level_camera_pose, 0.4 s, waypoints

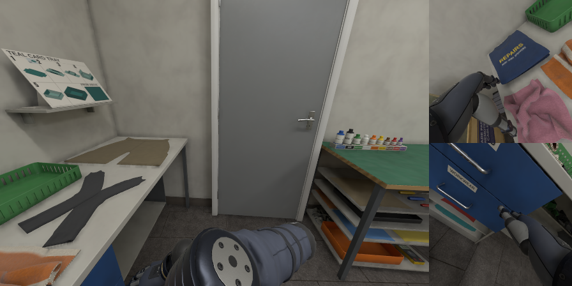R -184 619 277, 0 100 0, -100 0 7, 22, tips 60 101 76, 25 130 109, 4 146 109, -17 138 104, -39 119 90. L -533 269 -77, 0 100 0, 100 0 -7, 96, tips 15 12 123, 21 -106 124, 4 -106 125, -13 -107 122, -28 -104 102. Base. Head -86 20. Camera 834, 0 34 94, 100 0 0
R454655319500600500400500507022t500500500i500500500m500500500r500500500l500500500 L367567231500600500600500493096t500500500i500500500m500500500r500500500l500500500 B500500500 E500500

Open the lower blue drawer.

R454655319500600500400500507000t503495504i498451496m500439503r504442503l507452503 B500500499
